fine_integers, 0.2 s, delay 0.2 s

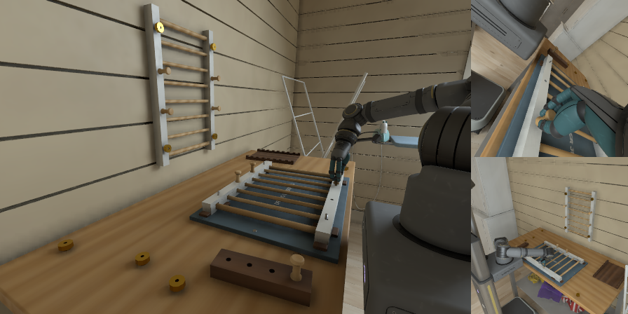R 248 -282 71, 2 0 -100, 35 94 1, 5, tips 12 28 104, 20 44 105, 6 46 105. Base. Camera 216 474 309, 45 -86 -24, -89 -46 0
24788,-28208,7122,5514,30769,97,459,1248,2793,10372,1970,4390,10468,555,4634,10483,0,0,0

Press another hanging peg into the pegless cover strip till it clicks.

24748,-28177,6108,5513,30772,100,0,1349,4218,9871,1859,3718,10179,522,3840,10089,-2,3,0
